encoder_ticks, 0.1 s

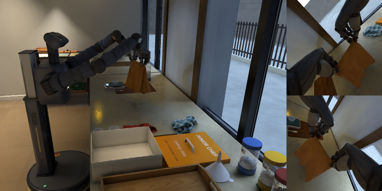R joints 113 13 -80 45 110 -76 -18, 664 -25 363, 5 8 -100, 57 82 9, 2, tips 15 36 126, 22 53 126, 4 53 127, -13 47 122, -28 49 110. L joints 117 26 -82 83 77 -88 53, 608 89 363, 10 -1 -100, -99 5 -10, 3, tips 16 -33 126, 22 -51 126, 4 -52 126, -13 -48 121, -28 -49 110. Torso joints 560. Base. Camera 466 -1576 707, 12 93 -35, 99 -13 1
3331,2194,1140,2560,3294,1182,1842,2,15,36,126,22,53,126,4,53,127,-13,47,122,-28,49,110,3382,2348,1120,2989,2929,1044,2657,3,16,-33,126,22,-51,126,4,-52,126,-13,-48,121,-28,-49,110,560,0,0,2048

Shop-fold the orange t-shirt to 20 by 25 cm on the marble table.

3307,2176,1146,2538,3290,1212,1820,0,17,57,119,20,41,122,4,46,123,-13,47,122,-28,49,110,3363,2371,1109,3005,2905,1076,2657,0,16,-55,119,20,-40,122,5,-47,123,-13,-47,121,-28,-49,110,559,0,0,2048
